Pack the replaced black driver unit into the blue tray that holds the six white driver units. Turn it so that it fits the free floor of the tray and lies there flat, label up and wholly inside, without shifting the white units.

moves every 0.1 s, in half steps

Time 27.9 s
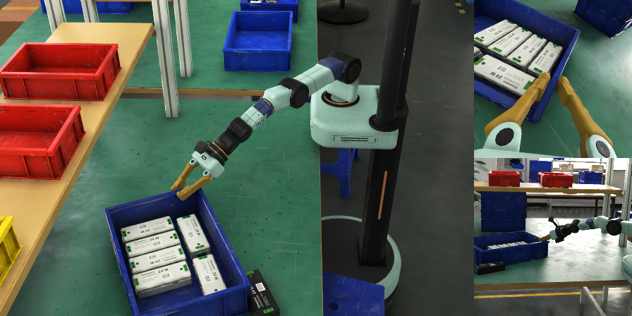C535 R448729545429547448441501581013e528693610

R511498495502488502500
R511498495502484502500
R515500494502480502500
R517500492502476502500
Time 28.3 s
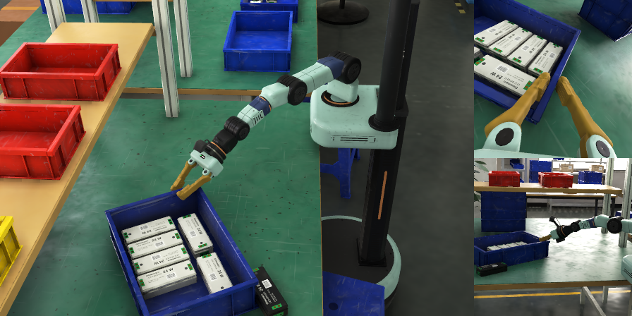C535 R448729545433547443436502577013e527692611

R515500492504478502500
R514498487504478502500
R513500489502478502500
R513498489502478502500
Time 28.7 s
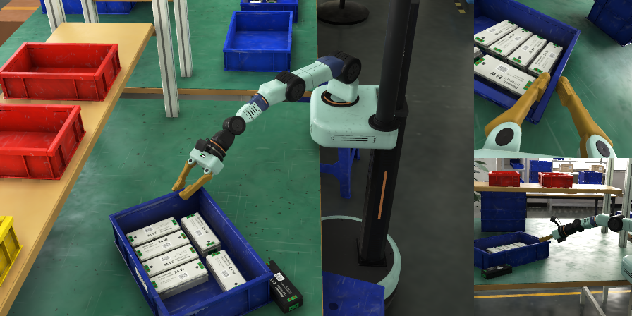C535 R449729545438547437429502571013e526690613

R515498492502478502500
R517498494502478502500
R517498496502476502500
R514498498502478502500
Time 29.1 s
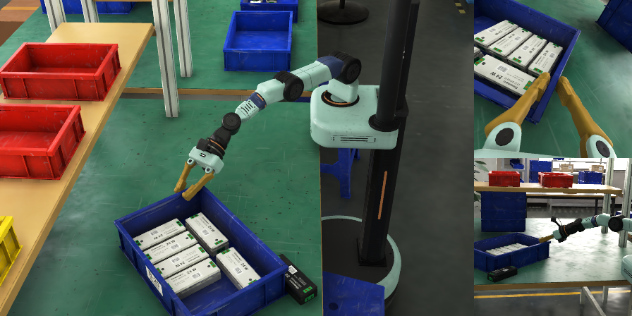C535 R451729544444547432423501564013e524690614

R514498500502480502500
R514498502502482502500
R514498502502482502500
R514498504500484502500
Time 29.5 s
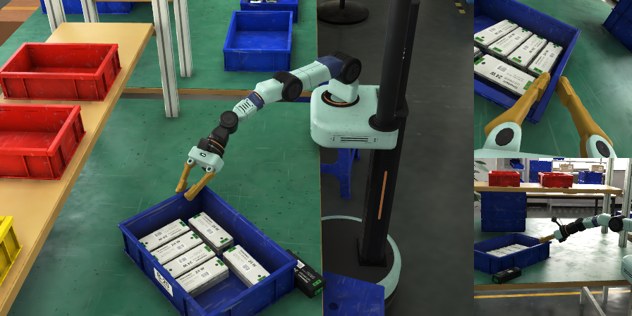C535 R452729543449547428419501558013e524691615

R512498503500486502500
hold
hold
R506500503506502499500
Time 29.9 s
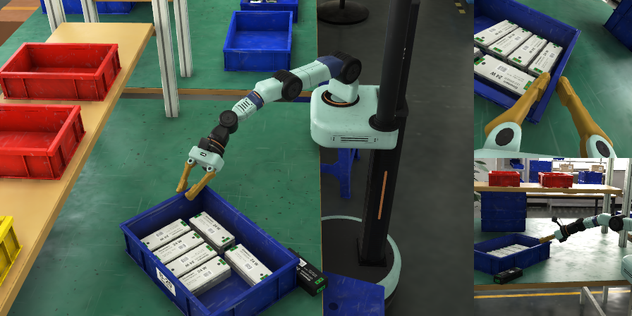C535 R453729544449547428419501558013e524690615

R502502502511514495500
R502502502509524495500
R502502502507526495500
R502502500504524496500
